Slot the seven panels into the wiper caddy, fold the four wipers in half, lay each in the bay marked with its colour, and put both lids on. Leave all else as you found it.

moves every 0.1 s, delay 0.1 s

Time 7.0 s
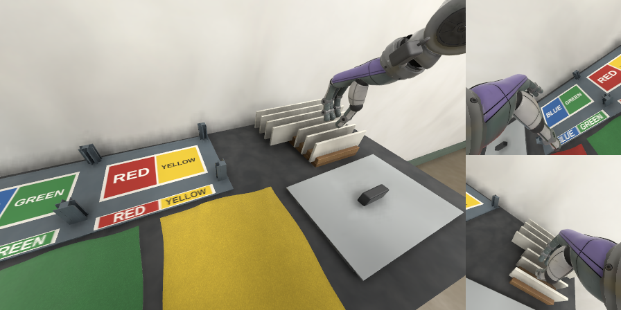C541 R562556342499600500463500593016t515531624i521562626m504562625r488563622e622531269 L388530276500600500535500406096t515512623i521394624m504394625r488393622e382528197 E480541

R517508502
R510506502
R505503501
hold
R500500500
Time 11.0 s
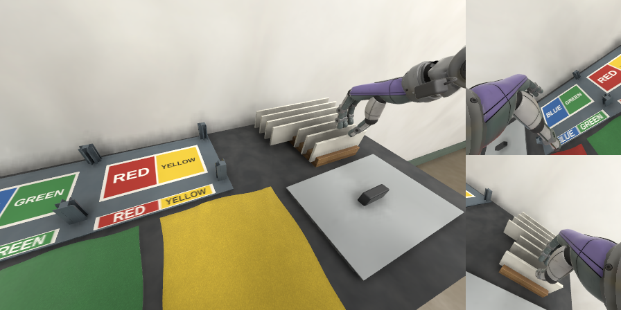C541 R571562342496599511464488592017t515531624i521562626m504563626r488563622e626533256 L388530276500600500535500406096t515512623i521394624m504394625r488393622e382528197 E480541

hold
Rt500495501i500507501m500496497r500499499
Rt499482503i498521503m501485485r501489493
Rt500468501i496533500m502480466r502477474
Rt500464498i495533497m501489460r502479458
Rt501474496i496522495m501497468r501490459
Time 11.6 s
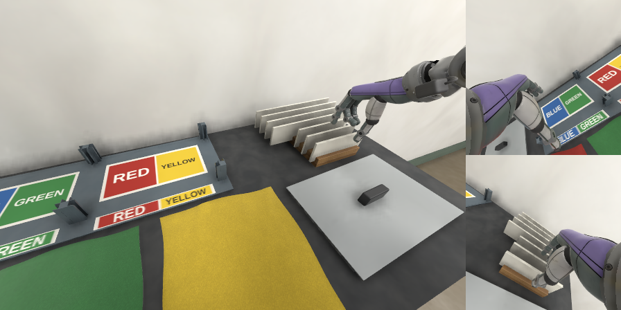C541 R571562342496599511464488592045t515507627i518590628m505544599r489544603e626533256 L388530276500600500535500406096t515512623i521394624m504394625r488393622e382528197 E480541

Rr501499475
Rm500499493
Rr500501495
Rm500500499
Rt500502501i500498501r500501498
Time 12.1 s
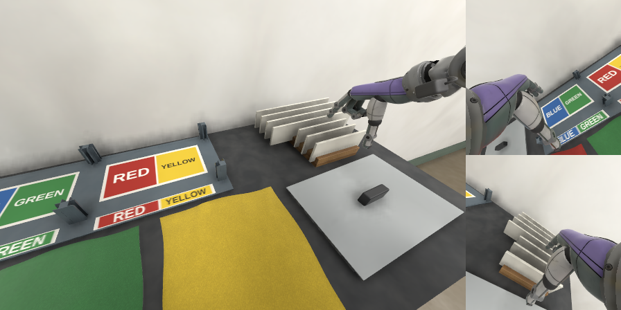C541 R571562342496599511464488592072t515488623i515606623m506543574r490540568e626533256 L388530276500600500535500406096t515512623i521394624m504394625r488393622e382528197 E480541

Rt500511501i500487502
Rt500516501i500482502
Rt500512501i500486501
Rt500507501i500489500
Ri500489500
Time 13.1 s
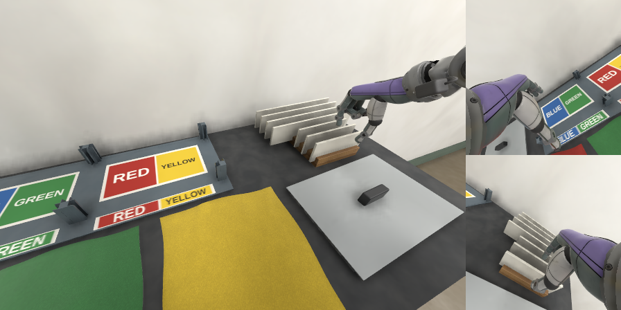C541 R571562342496599511464488592031t515511625i515570626m506544575r490540567e626533256 L388530276500600500535500406096t515512623i521394624m504394625r488393622e382528197 E480541

Rt500510500i500495500
Rt500511500
Rt500512500
Rt500505499i501494498r500500499
Rt501514495i502484494m500500497r500500497
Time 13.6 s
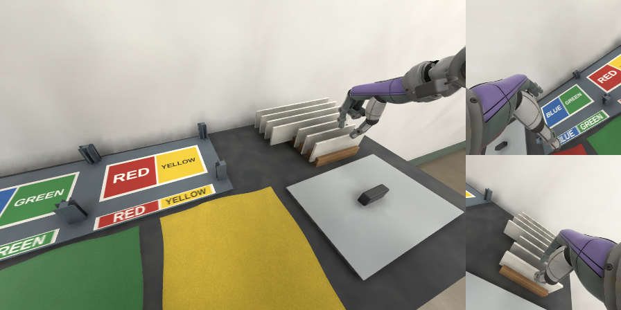C541 R571562342496599511464488592013t515526625i516563626m506544575r490540567e626533256 L388530276500600500535500406096t515512623i521394624m504394625r488393622e382528197 E480541

Rt500502500i500499500m501500500r500500499
R500501500t500508498i500496499m500500499r500500499
Rt501514496i502490496m500500497r500501498
R500501500t499498501i499506501m500500501r500500501
R500501500i498511503m500500502
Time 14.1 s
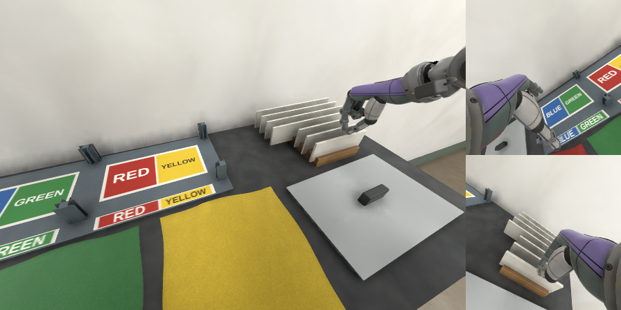C541 R571562342496599511464488592000t516539622i517551622m506544572r490541564e626533256 L388530276500600500535500406096t515512623i521394624m504394625r488393622e382528197 E480541

R500502500
hold
R500501500
R500501500
R500502500
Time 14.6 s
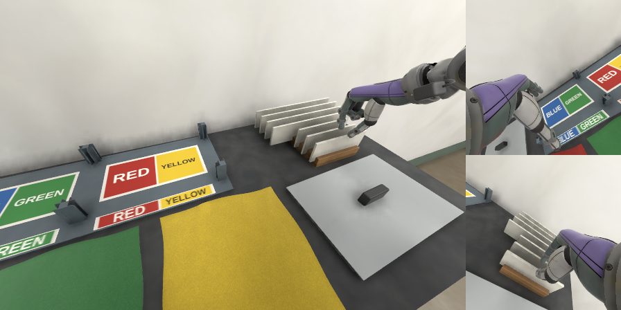C541 R571563342496599511464488592006t515532624i515562625m506544574r490540566e626533256 L388530276500600500535500406096t515512623i521394624m504394625r488393622e382528197 E480541

hold
R500501500
R500501501
R500502501
hold
R500502500
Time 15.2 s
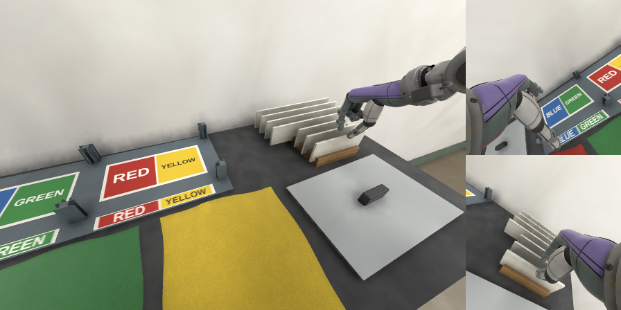C541 R571563342496599511464488592006t515532624i515562625m506544574r490540566e626533256 L388530276500600500535500406096t515512623i521394624m504394625r488393622e382528197 E480541

hold
hold
R500501500
R500502500
R500502500500500501500
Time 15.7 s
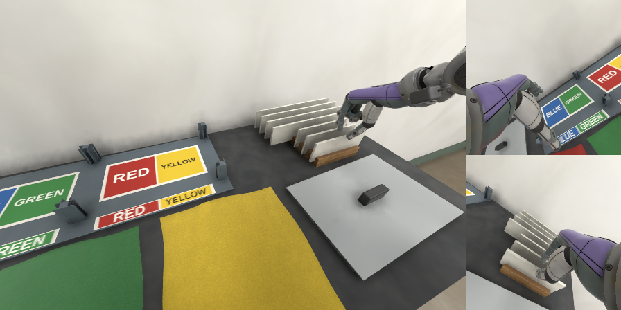C541 R571564342496599511464488592006t515532624i515562625m506544574r490540566e626533256 L388530276500600500535500406096t515512623i521394624m504394625r488393622e382528197 E480541

hold
R501501500
R500502500
hold
R500501500
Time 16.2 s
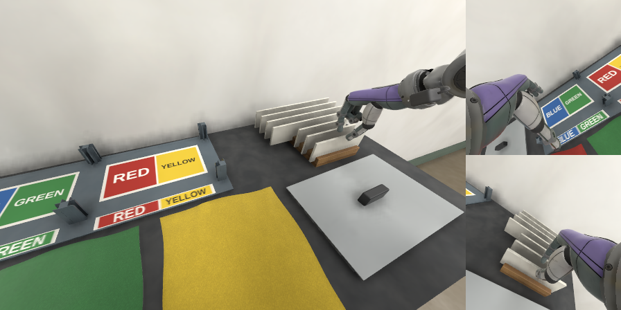C541 R571565342495599511464488592006t515532624i515562625m506544574r490540566e626533255 L388530276500600500535500406096t515512623i521394624m504394625r488393622e382528197 E480541

hold
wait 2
R500502500t500503499i500498499
R500504500t501508498i501493498m500500498r500500499
R500506500t500503500i500498500m500499500r499500500
R500506500t501507498i501493498m500500498r500500498
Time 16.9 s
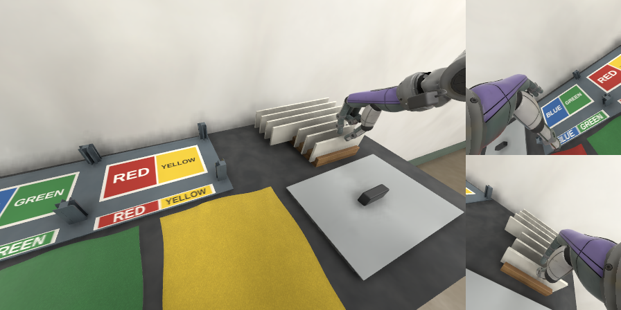C541 R571566342495599511464488592000t515536623i516557624m506544573r490540565e626533255 L388530276500600500535500406096t515512623i521394624m504394625r488393622e382528197 E480541

R499506500t501513495i502488495m500500497r500500497
R499506499t499496501i499504501m500500501r500500501
R500506499500499499500t499493502i499507502m500500502
R500499500500500500500t500492503i499507503
Rt500496501i499503501
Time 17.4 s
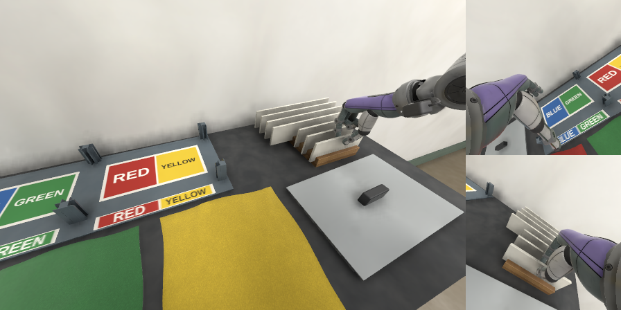C541 R571569342496599511463488592003t515534624i516560625m506544574r490540566e626533255 L388530276500600500535500406096t515512623i521394624m504394625r488393622e382528197 E480541

Rt501500500i500499500
hold
Rt500501500
hold
hold
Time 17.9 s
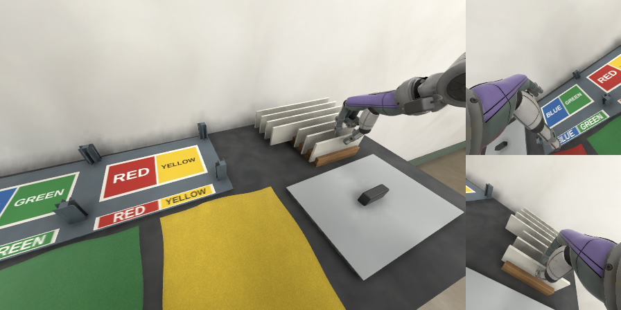C541 R571568342495599511464488592005t515532625i515561626m506544574r490540566e626533255 L388530276500600500535500406096t515512623i521394624m504394625r488393622e382528197 E480541

hold
hold
hold
R500501500500500499500
R500502500
R500503500
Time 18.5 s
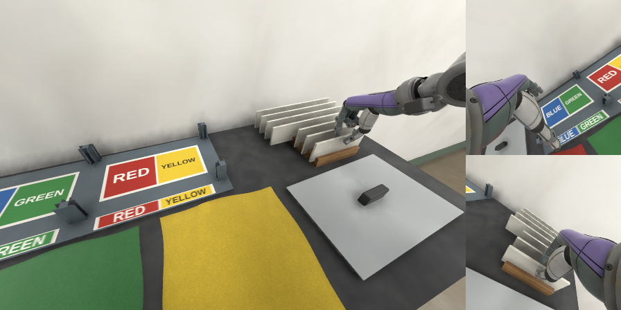C541 R571568342495599511464488592005t515533625i516561626m506544574r490540566e626533255 L388530276500600500535500406096t515512623i521394624m504394625r488393622e382528197 E480541

R500504500
R500504500
R500505500
R500504500
R500503500
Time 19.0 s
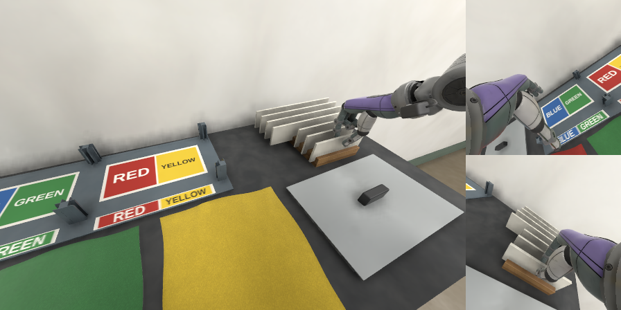C541 R571570342496599511464488592005t515533625i516561626m506544574r490540566e626533255 L388530276500600500535500406096t515512623i521394624m504394625r488393622e382528197 E480541

hold
hold
hold
R500500501t500506500i501494500
hold
R499500501t500506500i501494500
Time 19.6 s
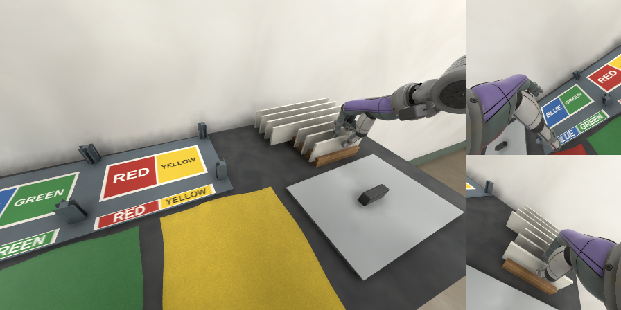C541 R571570342496599511464488592003t515534625i516559626m506544574r490540566e626533255 L388530276500600500535500406096t515512623i521394624m504394625r488393622e382528197 E480541

Rt500506500i501494500
Rt501510496i502489496m500500499r500500499
Rt502520491i503479490m500500497r500500497
Rt504529485i505473485
Rm500500497r500500497
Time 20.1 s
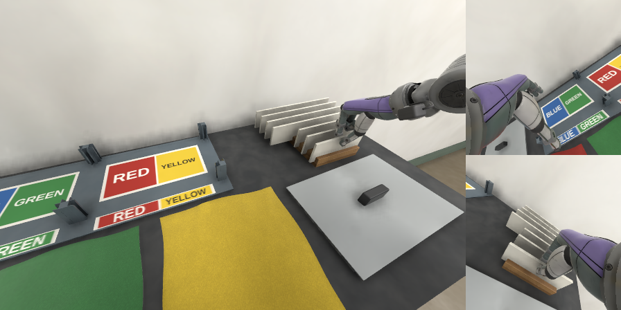C541 R570571343496599511464488592000t516538625i520553626m506544572r490540564e626533255 L388530276500600500535500406096t515512623i521394624m504394625r488393622e382528197 E480541

Rt503529487i503472485m500500497r500500497
Rm500500497
Rm500500497r500501497
hold
Rm500500497r500501497
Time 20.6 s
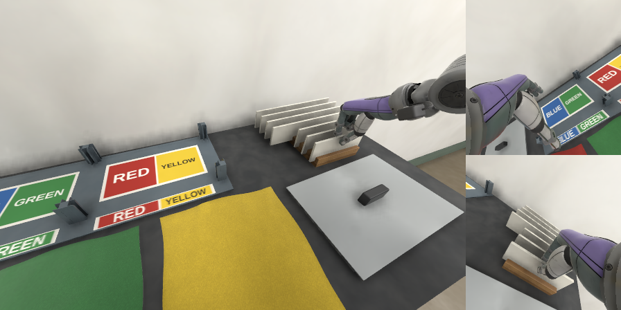C541 R570571343496599511464488592000t515540624i516554626m506544568r490541560e626533255 L388530276500600500535500406096t515512623i521394624m504394625r488393622e382528197 E480541

hold
Rm500500497r500501498
R500498500
R500495500
R500491500500499500500m500501499r500501499
R500488500
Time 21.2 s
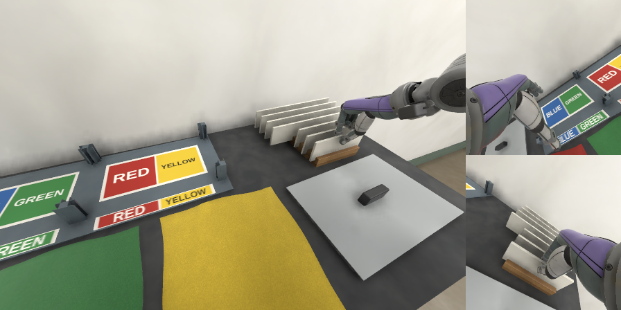C541 R570570343496599511464488592000t515540624i516554626m507544564r490542557e626533255 L388530276500600500535500406096t515512623i521394624m504394625r488393622e382528197 E480541

R500487501
R500488500
R500490500
R500492500
hold
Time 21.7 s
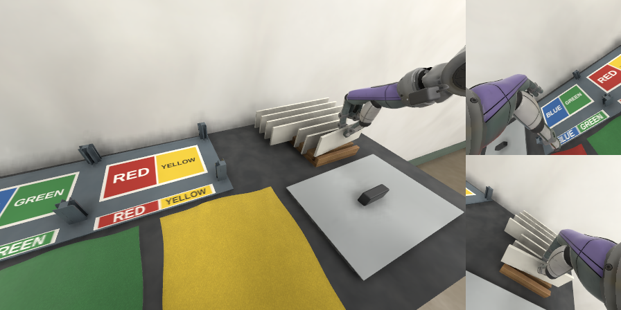C541 R570564343496599511463488592000t514540624i516554626m507545563r490543556e626533256 L388530276500600500535500406096t515512623i521394624m504394625r488393622e382528197 E480541

hold
hold
R500495500
R500490500
R500483500t507528487
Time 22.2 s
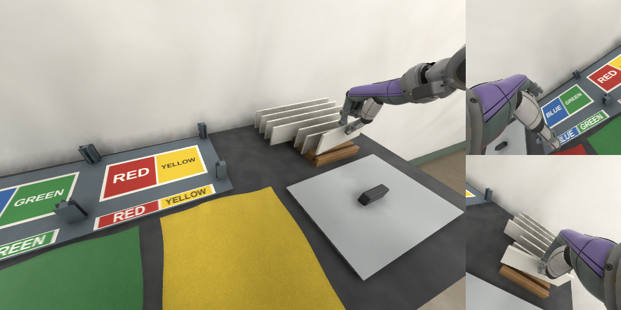C541 R570563343496599511463488592000t514540624i516554626m507545563r490543556e626533257 L388530276500600500535500406096t515512623i521394624m504394625r488393622e382528197 E480541

R500479500
R498474500500499500500
R494473500500497500500
R485480500500493500500
R478488501500488500500
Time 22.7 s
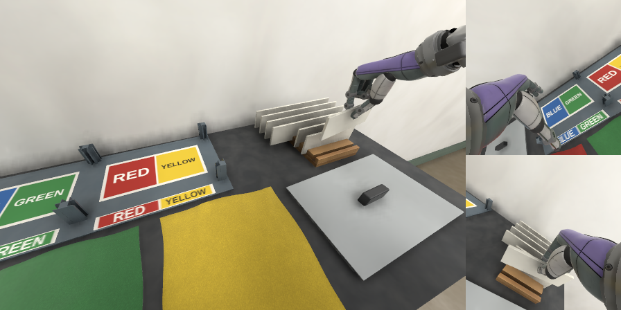C541 R569550343495599511460488591000t514540624i516554626m507545563r490543556e625532260 L388530276500600500535500406096t515512623i521394624m504394625r488393622e382528197 E480541

R474495501500486500500
R472497500500485500500
R471497500500485500500
R471496501500484501500
R471496501500484501500
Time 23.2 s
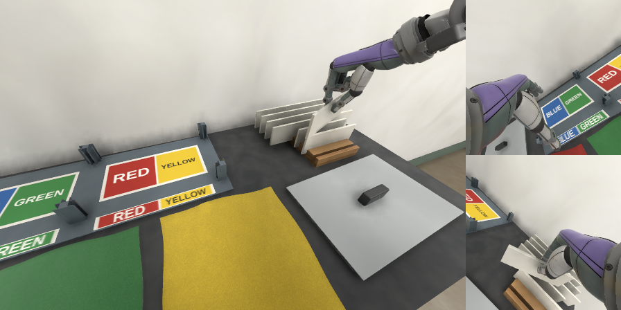C541 R556548343493599510441488580000t514540624i516554626m507545563r490543556e622531269 L388530276500600500535500406096t515512623i521394624m504394625r488393622e382528197 E480541

R471497501500484500500
R471497500500484500500
R471498500500484500500
R472498501500485500500e488495519 Le500501500
R471498501500484500500e486495521
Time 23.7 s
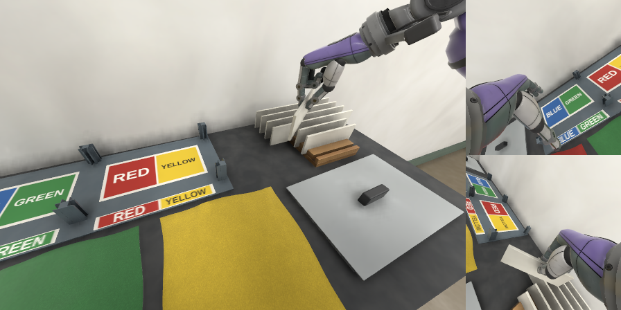C541 R540546343490599507419488558000t514540624i516554626m507545563r490543556e616530280 L388530276500600500535500406096t515512623i521394624m504394625r488393622e382528197 E480541

R471498501501484501500e485496521
R471500500500485501500e484497521
R472499500500485500500t508528487
R472499500500485500500
R471501501500484500500
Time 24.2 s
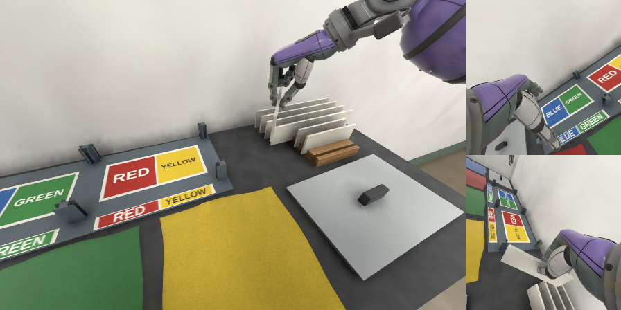C541 R525546343489599504406488533000t514539624i516554626m507545563r490543556e608528290 L388530276500600500535500406096t515512623i521394624m504394625r488393622e382529197 E480541

R472501501500485500500
R472502501500485500500
R472502500500485500500
R471502500500484500500
R471502501500484501500e472498518
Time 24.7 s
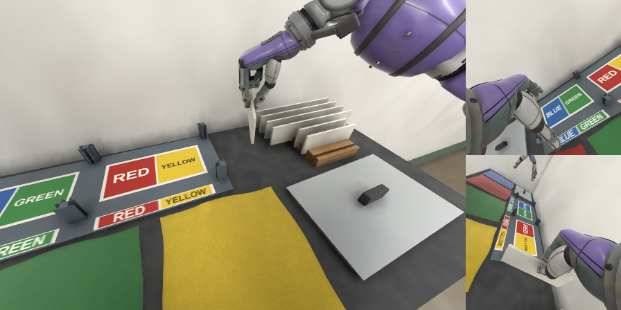C541 R510546343488599501401488506000t515539624i516554626m507545563r490543556e595528301 L388530276500600500535500406096t515512623i521394624m504394625r488393622e382529197 E480541

R471503501501485501500e471497517 Le499498497
R472502501501485500500
R471502500500485500500
R471503500500485500500
R473504501500486500500
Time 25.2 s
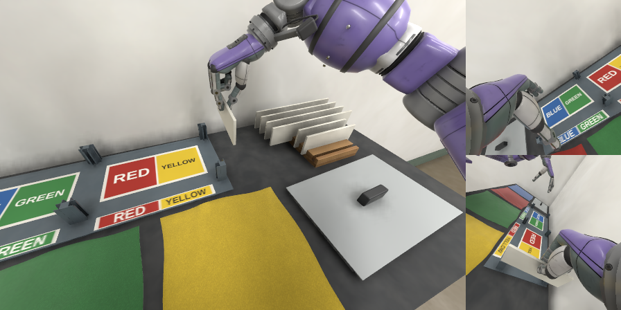C541 R495548343488599497403487479000t515539624i516554626m507545563r490543556e580528309 L388530276500600500535500406096t515512623i521394624m504394625r488393622e382529197 E480541

R477506501500487500500
R486512500500492500500
R493517500501496500500
R499517500
R500512500500500500500
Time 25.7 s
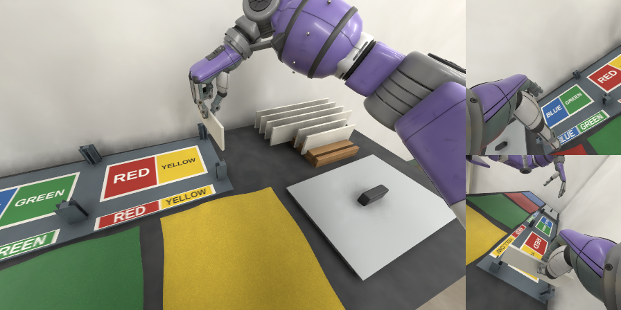C541 R487554343488599496408488464000t515539624i516554626m507545563r490543556e568530313 L388530276500600500535500406096t515512623i521394624m504394625r488393622e382529197 E480541

R500506500e503500499
hold
hold
R500500500
hold
R500501500
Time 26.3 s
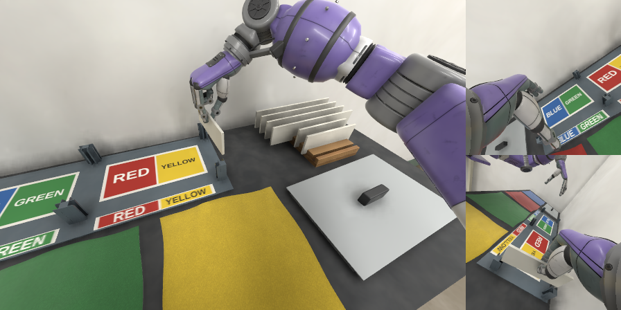C541 R487556343488599496408488464000t515539624i516554626m507545563r490543556e569530313 L388530276500600500535500406096t515512623i521394624m504394625r488393622e382529197 E480541

R500502500500501500500
R500503500499503500500
R500504499499504499500
R500504499499504499500
R500504499499504500500
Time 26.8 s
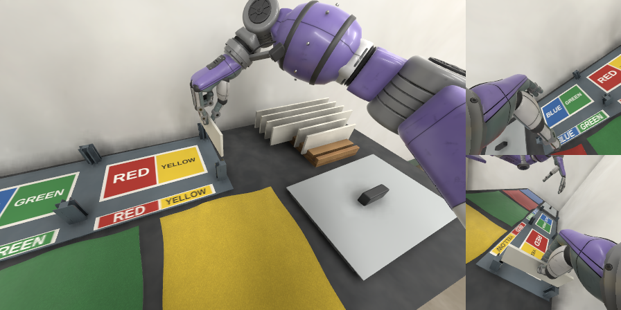C541 R487557343489599495406488468000t515539624i516554626m507545563r490543556e569531313 L388530276500600500535500406096t515512623i521394624m504394625r488393622e382529197 E480541

R501503500499504500500
R501502500
hold
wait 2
R500500500
R500501500
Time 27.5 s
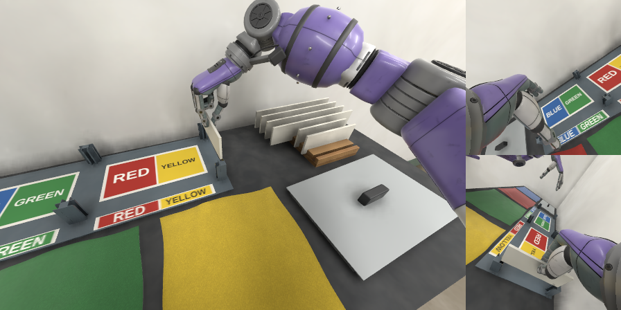C541 R487559343489599495405488472000t515539624i516554626m507545563r490543556e571532313 L388530276500600500535500406096t515512623i521394624m504394625r488393622e382529197 E480541

R500502500501501500500t509528487i506472486
R500503500
R500504500
R500505500
R500506500
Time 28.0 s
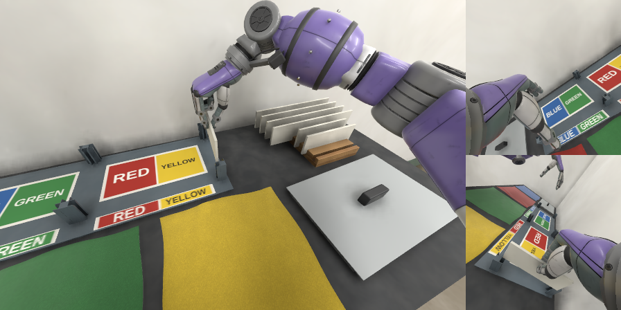C541 R487560343489599496405488473000t516539624i516554626m507545563r490543556e572532312 L388530276500600500535500406096t515512623i521394624m504394625r488393622e382529197 E480541

R500509500
R500500500
hold
hold
hold
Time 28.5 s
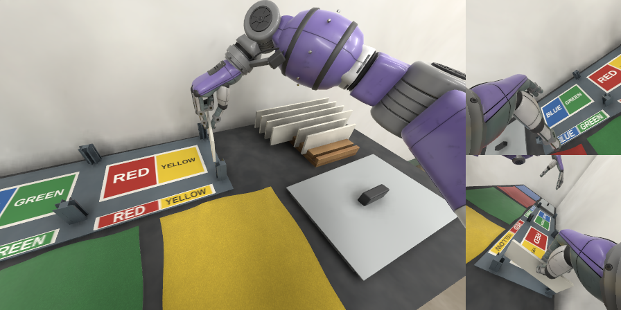C541 R487560343489599496405488473000t517539624i516554626m507545563r490543556e571532312 L388530276500600500535500406096t515512623i521394624m504394625r488393622e382529197 E480541

Rt505528487
hold
R500498500t504525489i505475487
R500496500t504523490i505476489
R500494500t503522491i504478490
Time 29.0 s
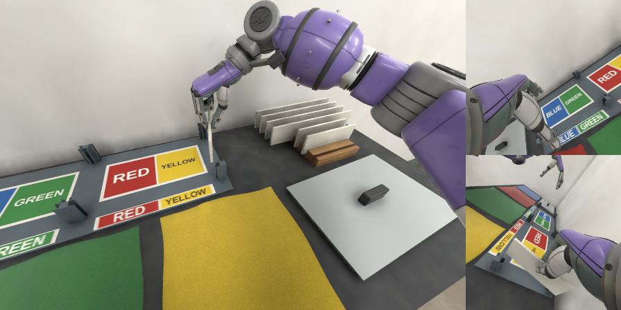C541 R487560343489599496405488473000t517539624i516554626m507545563r490543556e571532312 L388530276500600500535500406096t515512623i521394624m504394625r488393622e382529197 E480541

R500493500t503521492i504479491
R500493500501498500500t503520492i504479491
R500495500501496500500t503519492i503480491
R500498500501494500500t503519493
R500499500502494500500
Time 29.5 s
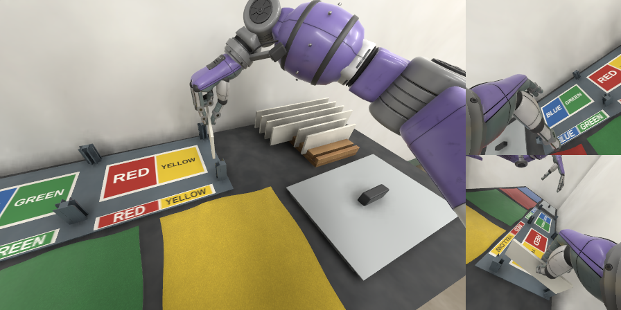C541 R487557343489599496406488469000t517539624i518554626m507545563r490543556e570531313 L388530276500600500535500406096t515512623i521394624m504394625r488393622e382529197 E480541

R500500500502494501500t503518493i501480491
R500500500502493501500
R500500500501493500500t505519493i501481492
R500499500502493500500i503483493
R501499500502494500500
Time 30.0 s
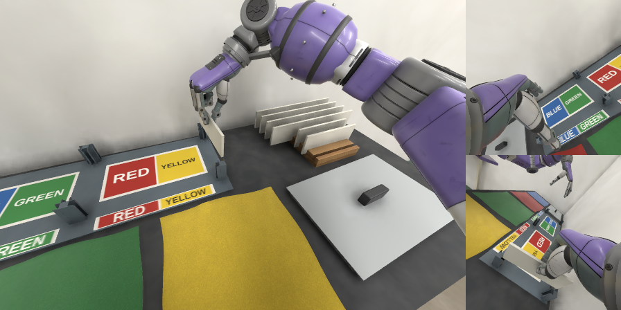C541 R487557343489599498410489458000t516538625i516553626m507545563r490543556e568532313 L388530276500600500535500406096t515512623i521394624m504394625r488393622e382529197 E480541

R501500500501495500500
R500500500501496500500
hold
R500500500501498500500
hold
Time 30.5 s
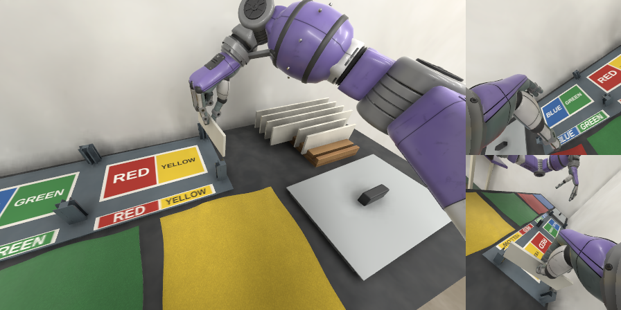C541 R487557343488599499413489451000t516538625i516554626m507545563r490543556e566531314 L388530276500600500535500406096t515512623i521394624m504394625r488393622e382529197 E480541

R500500500500500500500
hold
hold
R500500500500501500500
hold
R500501500500503499500
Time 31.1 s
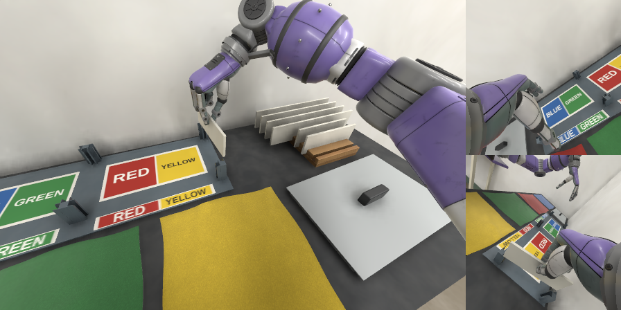C541 R487557343488599499414490451000t516538625i516554626m507545563r490543556e566532314 L388530276500600500535500406096t515512623i521394624m504394625r488393622e382529197 E480541

R499501500500504499500
R499501500501504499500
R499501500501504499500t503518493i503482492
R499502499500504498500
R500502500500504498500
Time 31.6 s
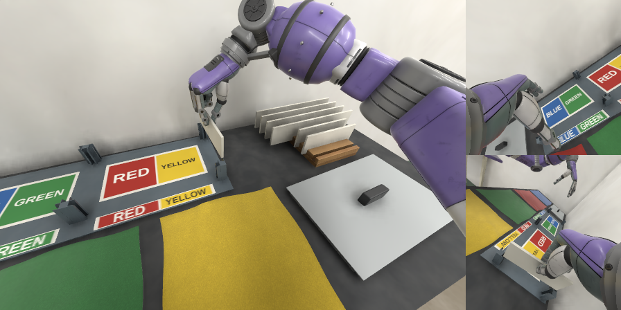C541 R487558343490599501411491456000t516538625i518554626m507545563r490543556e567532313 L388530276500600500535500406096t515512623i521394624m504394625r488393622e382529197 E480541

R500501500500503499500e503497499
R500500500500503500500t505518493i499481491e504496499
hold
hold
Rt506519493i501482492
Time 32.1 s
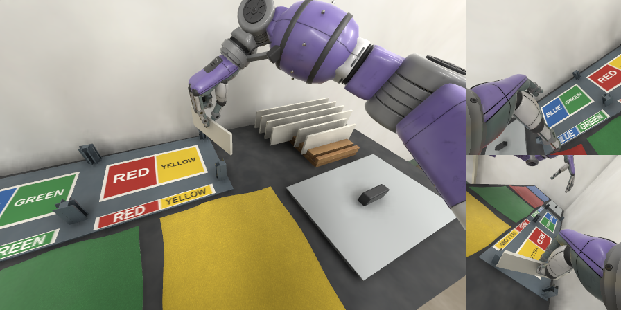C541 R487558343492600501408493461000t515538625i518553626m507545563r490543556e568530313 L388530276500600500535500406096t515512623i521394624m504394625r488393622e382529197 E480541

hold
hold
R499500500
R498500499501500500500i498481491
R498499498
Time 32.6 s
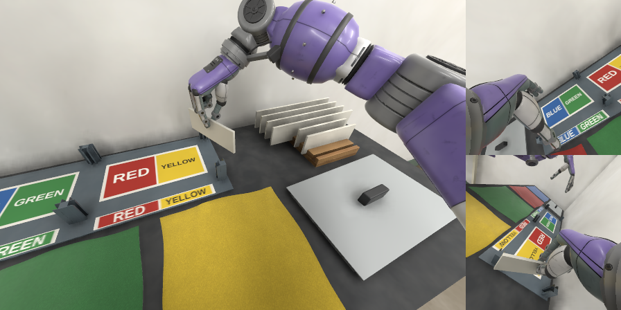C541 R487558343492600501408493461000t516539625i522553626m507545563r490543556e568530313 L388530276500600500535500406096t515512623i521394624m504394625r488393622e382529197 E480541

R498499498t507519493
R497499497501500501500i501482492
R496499497
R496499497501500501500i502484493
R495499497
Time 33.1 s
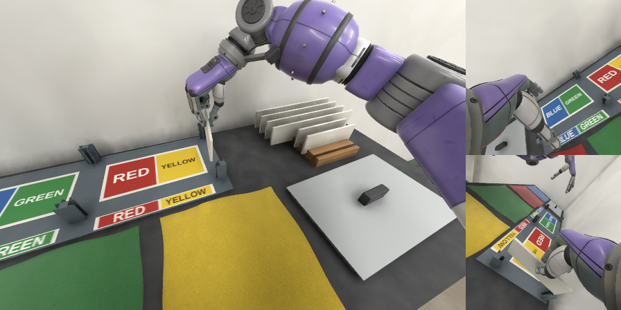C541 R485558342491600503408493461000t519538625i516553625m507545563r490543556e569530313 L388530276500600500535500406096t515512623i521394624m504394625r488393622e382529197 E480541

R496500497501500501500t501520492
R497500498
R498500498
R498499499500500501500t500518493i503482493
hold
